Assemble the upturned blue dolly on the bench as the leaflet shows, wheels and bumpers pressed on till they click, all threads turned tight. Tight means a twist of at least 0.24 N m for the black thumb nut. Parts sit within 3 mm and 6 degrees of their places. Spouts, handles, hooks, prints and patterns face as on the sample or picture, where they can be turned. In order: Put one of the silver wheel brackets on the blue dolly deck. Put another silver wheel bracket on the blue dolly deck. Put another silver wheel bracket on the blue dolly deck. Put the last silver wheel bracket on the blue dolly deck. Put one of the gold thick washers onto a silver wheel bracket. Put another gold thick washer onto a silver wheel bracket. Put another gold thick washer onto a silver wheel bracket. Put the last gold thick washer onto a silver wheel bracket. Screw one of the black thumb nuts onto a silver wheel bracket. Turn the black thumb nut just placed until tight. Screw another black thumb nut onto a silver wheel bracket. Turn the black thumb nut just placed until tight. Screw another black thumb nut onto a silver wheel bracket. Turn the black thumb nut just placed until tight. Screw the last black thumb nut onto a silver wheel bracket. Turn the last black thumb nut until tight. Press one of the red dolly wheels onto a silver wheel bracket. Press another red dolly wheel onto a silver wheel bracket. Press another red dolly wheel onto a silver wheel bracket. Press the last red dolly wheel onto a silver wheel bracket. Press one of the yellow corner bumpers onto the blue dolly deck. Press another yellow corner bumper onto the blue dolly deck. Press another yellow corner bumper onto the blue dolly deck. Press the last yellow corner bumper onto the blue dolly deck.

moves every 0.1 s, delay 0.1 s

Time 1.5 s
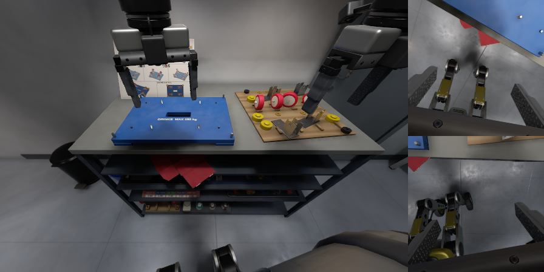C545 R566540310500600500597500525110e618500262 L479541317500600500597500525110e420498278 E485544

hold
L494500497
L485500492
L474500486
L467500482
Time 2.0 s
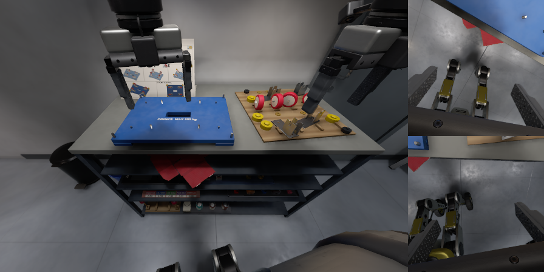C545 R566540310500600500597500525110e618500262 L473541314500600500597500525110e413498275 E485544

L462500480
L461500479e465503475
L460500479
L460499478
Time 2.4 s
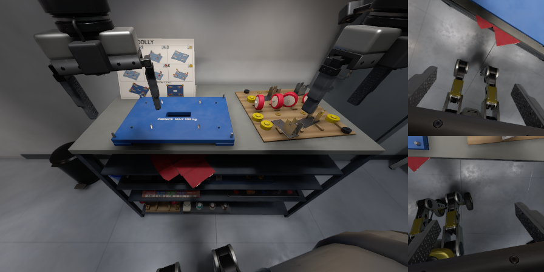C545 R566540310500600500597500525110e618500262 L457541305500600500597500525110e398500265 E485544

L461500479
L462500479
L466500482
L472500485
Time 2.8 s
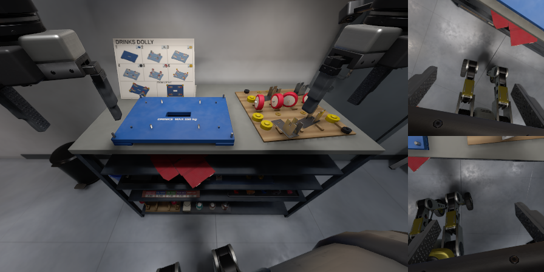C545 R566540310500600500597500525110e618500262 L441541297500600500597500525110e386504253 E485544

L482500491
hold
L499500500
hold
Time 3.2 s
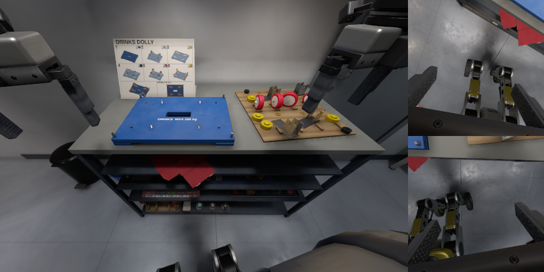C545 R566540310500600500597500525110e618500262 L436541294500600500597500525110e383506249 E485544

L500500500
B500500496
B500500484
B500500469
R501500500 B500500454
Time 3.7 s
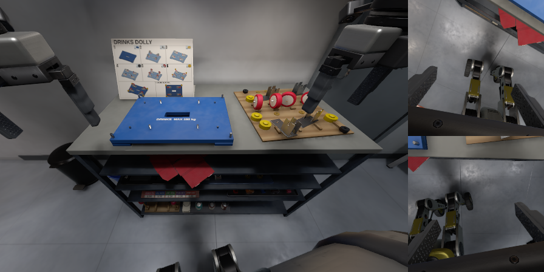C545 R566540310500600500597500525110e618500262 L436541294500600500597500525110e383506249 E485544

L501500500 B500500442
R501500499 L501500501e501496499 B500500434
B500500429
B500500428
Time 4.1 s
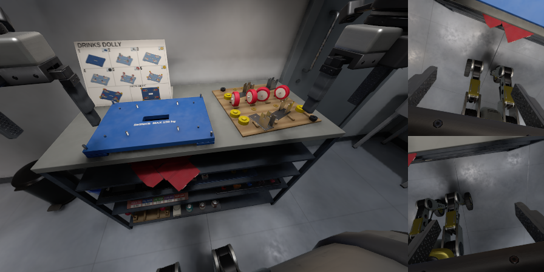C545 R566540310500600500597500525110e618501262 L436541295500600500597500525110e383505249 E485544

B500500431
R500500500 B500500438
B500500448
B500500460
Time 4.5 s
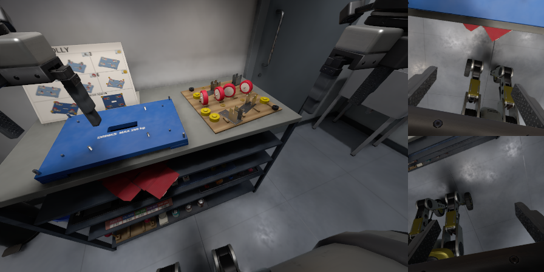C545 R566540310500600500597500525110e619501260 L436541295500600500597500525110e384505251 E485544

B500500475
R499500501 L499500499 B501500490
R498500501 B510500500
B524500503
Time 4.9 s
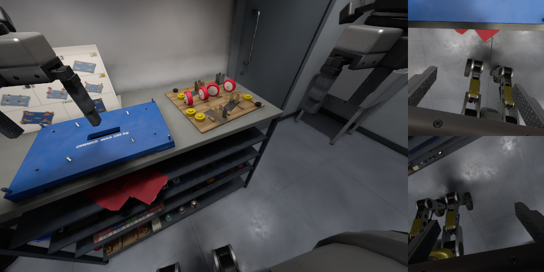C545 R566540310500600500597500525110e618501262 L436541295500600500597500525110e383505249 E485544

B540500503
B551500503
B557500503
B557500503
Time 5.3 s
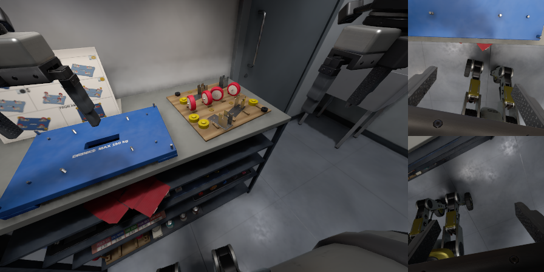C544 R566540310500600500597500525110e618500262 L436541294500600500597500525110e383505249 E485544

B551500503
B541500502
B527500502
B511500501
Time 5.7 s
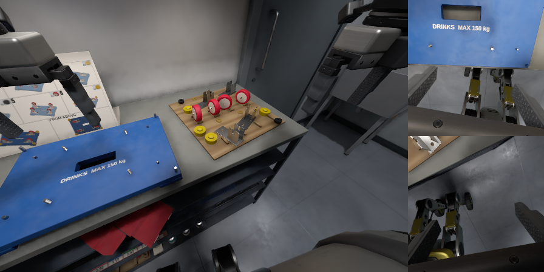C545 R566540310500600500597500525110e617500263 L436541294500600500597500525110e383505249 E485544

B501500506
B498500515
B499500526
L499501501 B500500536
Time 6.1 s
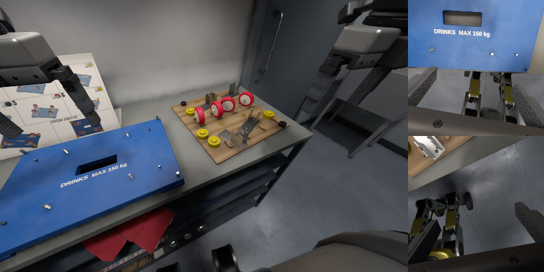C544 R566540310500600500597500525110e617500264 L436541294500600500597500525110e383505248 E485544

L499500499 B500500546
R499500500 B500500556
B500500563
B501500569
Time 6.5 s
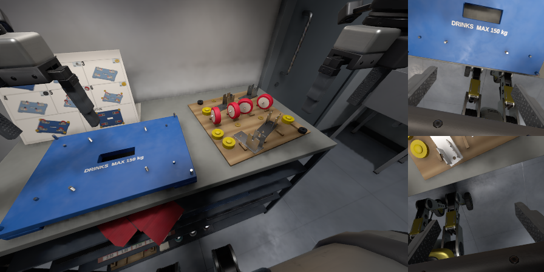C545 R566540310500600500597500525110e616500265 L436541294500600500597500525110e382505246 E485544

B501500574
B500500579
L499500500 B500500581
B500500581
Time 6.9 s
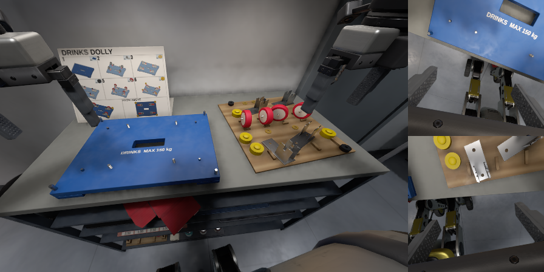C545 R566540310500600500597500525110e616500266 L436541294500600500597500525110e382505245 E485544

B500500580
B500500577
B500500573
B500500568
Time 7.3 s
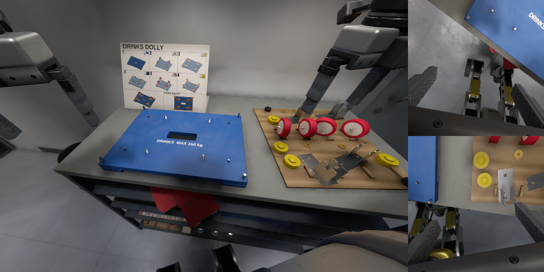C545 R566540310500600500597500525110e617500262 L436541294500600500597500525110e383505249 E485544

B500500562
B500500554
L501500500 B500500545
B500500535
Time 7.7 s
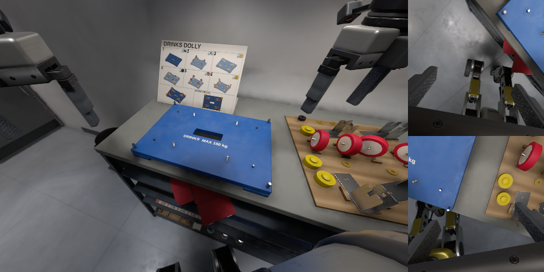C545 R566540310500600500597500525110e617500262 L436541294500600500597500525110e383505249 E485544

R501500500 B500500525
B500500514
R501500499 L501500501
hold
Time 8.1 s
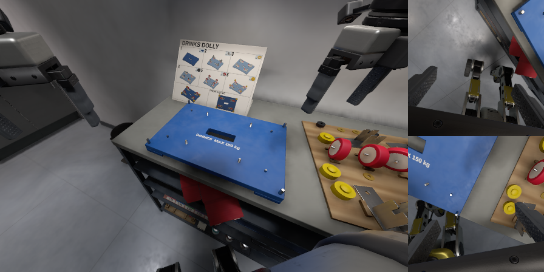C545 R566540310500600500597500525110e618500262 L436541294500600500597500525110e383505249 E485544

hold
hold
hold
E493499
E472497
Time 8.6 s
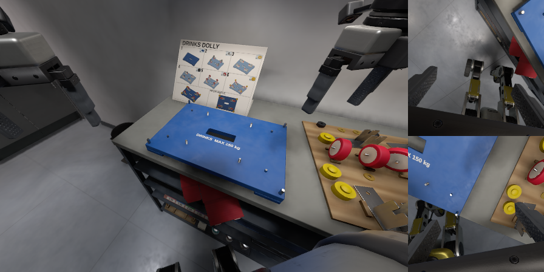C545 R566540310500600500597500525110e618500262 L436541294500600500597500525110e383505249 E485544

E445494
E428492
E432492
E455494
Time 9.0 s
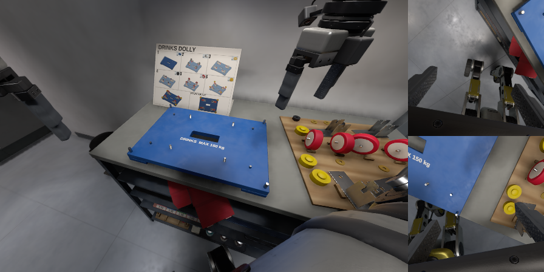C543 R547541322500600500589500545110e608501287 L423541279500600500589500545110e382506223 E473543

hold
hold
hold
hold
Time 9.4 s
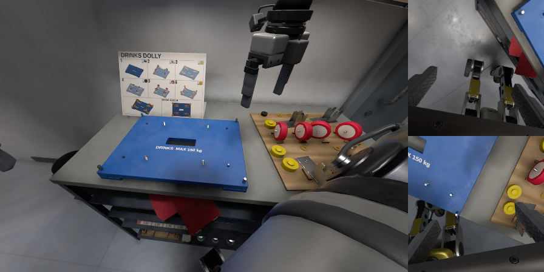C542 R536541327500600500584500555110e600501298 L418542270500600500583500555110e383506210 E466542

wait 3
R501500502500499500500
R503501506500498501500e501501499
R506503512500497502500e503501497
R510504517500495502500e504502496
